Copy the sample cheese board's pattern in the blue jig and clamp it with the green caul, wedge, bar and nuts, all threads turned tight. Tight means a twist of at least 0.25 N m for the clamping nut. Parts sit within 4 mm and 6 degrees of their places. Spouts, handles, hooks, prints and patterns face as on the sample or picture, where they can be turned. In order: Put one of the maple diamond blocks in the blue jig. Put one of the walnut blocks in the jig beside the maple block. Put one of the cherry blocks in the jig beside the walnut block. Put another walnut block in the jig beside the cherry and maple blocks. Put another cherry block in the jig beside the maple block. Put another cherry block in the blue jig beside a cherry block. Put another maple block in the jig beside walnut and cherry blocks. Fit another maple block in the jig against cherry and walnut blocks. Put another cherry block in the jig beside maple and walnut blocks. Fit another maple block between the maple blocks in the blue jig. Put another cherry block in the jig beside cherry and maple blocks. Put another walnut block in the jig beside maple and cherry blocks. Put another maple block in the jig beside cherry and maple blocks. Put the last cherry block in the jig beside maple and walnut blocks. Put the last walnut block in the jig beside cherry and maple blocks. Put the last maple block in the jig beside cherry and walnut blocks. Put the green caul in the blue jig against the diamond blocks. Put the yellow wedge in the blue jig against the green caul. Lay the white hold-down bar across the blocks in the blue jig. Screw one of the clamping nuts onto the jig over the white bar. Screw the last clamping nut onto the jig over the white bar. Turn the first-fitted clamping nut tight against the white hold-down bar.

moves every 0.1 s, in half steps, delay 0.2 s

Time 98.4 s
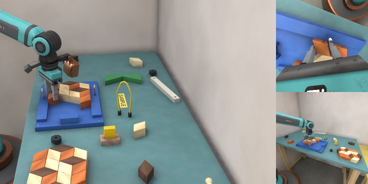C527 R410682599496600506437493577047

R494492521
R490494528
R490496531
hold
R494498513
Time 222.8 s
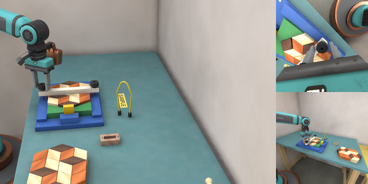C527 R401673599501600499406501534048

R498498500500348502500
R498498500500388502500
R498498499500432500500
hold
hold
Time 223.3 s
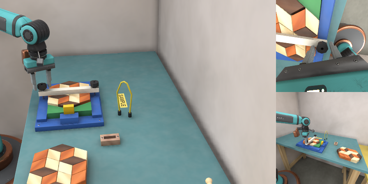C527 R401673600500600500417500444048

hold
hold
R497500500500516500474
R497500500500536500500
R497500500500576500500
R499500502500612500500
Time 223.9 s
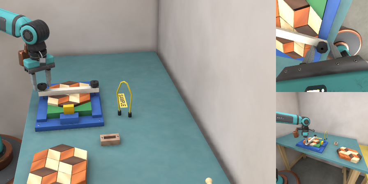C527 R401673599500600500420500440034

R500500500500638500500
R500500500501652498500
R498500500500656498500
R498500500500658498500
R498500500502658498500
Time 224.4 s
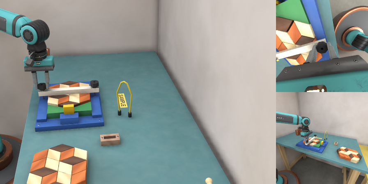C527 R401673599500600499401500512033

R498500501501658497500
R500500500500658497500
R500500500501658499500
R500500500501658498500
R500498500501660498500
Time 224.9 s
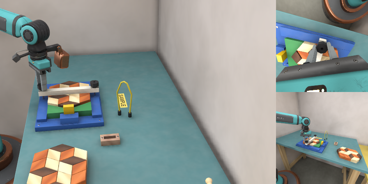C527 R400673599500600499450500586033

R500498500500660498500
R500498500500658498500
R500498500499658498500
R500498500499658498500
R500498500499658498500
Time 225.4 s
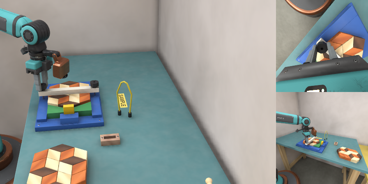C527 R400673600499600500549500587033

R500498500498658499500
R500498500499658497500
R500498500499658498500
R500498500498660498500
R500498500498660498500
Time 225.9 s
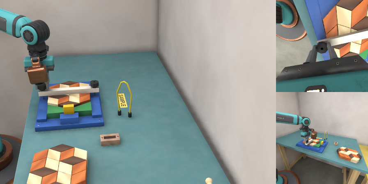C527 R401673600500600500600500492033

R500498500497658499500
R500498500499658498500
R499498499499658499500
R498498499498652499500
R498498499498612499500
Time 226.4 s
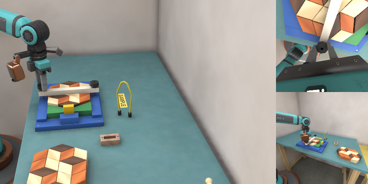C527 R401673600500600500553500415033

R498498500498568500500
hold
hold
hold
hold
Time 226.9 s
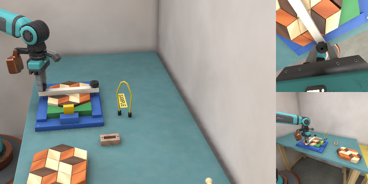C527 R401673600500600500486500401033

R498498500498484500515
R498498500498462500500
R498498500500424500500
R498498500500388500500
R498498500500362500500
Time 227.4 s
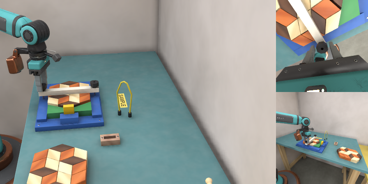C527 R401673600500600499491499400048

R498498500498348500500
R498498499498344499500
R498498499498342499500
R497498500499342501500
R497498500498342501500
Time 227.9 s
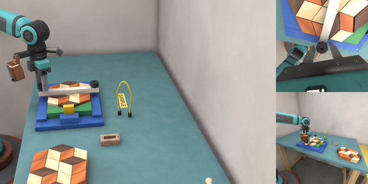C527 R401673600500600500575499433048

R498498501498342501500
R498498500500342500500
R498498500500342500500
R498498500500342500500
R498498499500342500500
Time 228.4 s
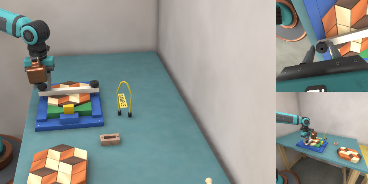C527 R401673600500600499598500520048

R498498499500342500500
R497498500500342500500
R497498499500340500500
R498498501500340500500
R498498500500342500500
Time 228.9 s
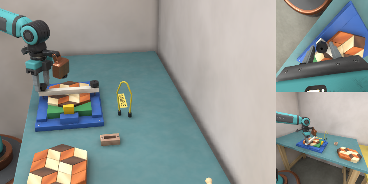C527 R401673600500600499523501597048

R498498500500342500500
R498498499500342500500
R498498499500342500500
R498498499499342502500
R497498500498342501500
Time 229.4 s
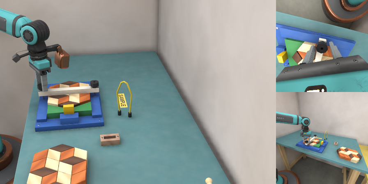C527 R401673600500600499435501576048

R498498501498342501500
R498498500500342502500
R498498500500348502500
R498498500500388502500
R498498499500432500500
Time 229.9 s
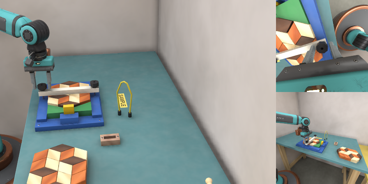C527 R401673600500600499404500473048

hold
hold
hold
hold
R497500500500516500474
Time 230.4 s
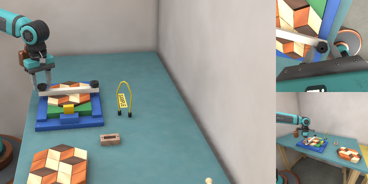C527 R401673599500600500422500438048

R497500500500536500500
R497500500500576500500
R500500500500612500500
R500500500500638500500
R500500500501652498500
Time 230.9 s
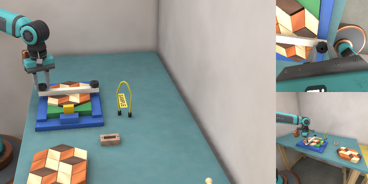C527 R401673599500600499410500456034

R498500500500656498500
R498498500500658498500
R498498500502658498500
R498498501501658497500
R500498500500658497500
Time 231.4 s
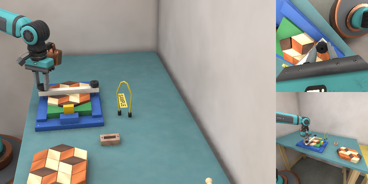C527 R400673599500600499419500559033

R500498500500658497500
R500498500499660497500
R500498500501660498500
R500498500500660498500
R500498500500658498500
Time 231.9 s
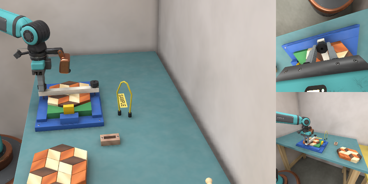C527 R400673599499600500499500600033

R500498500499658498500
R500498500499658498500
R500498500499658498500
R500498500498658499500
R500498500498658499500
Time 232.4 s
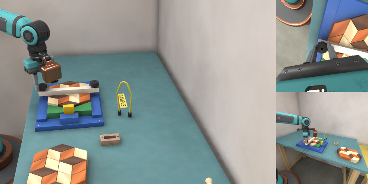C527 R400673600499600500586500552033

R500498500499658498500
R498498500498658498500
R498498500498658498500
R500498500497658499500
R500498500499660498500
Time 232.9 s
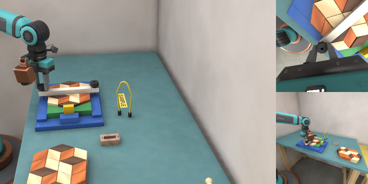C527 R401673600500600500588500453033

R500498500499660499500
R498498499500652500500
R498498499500612500500
R498496500500566500500
hold
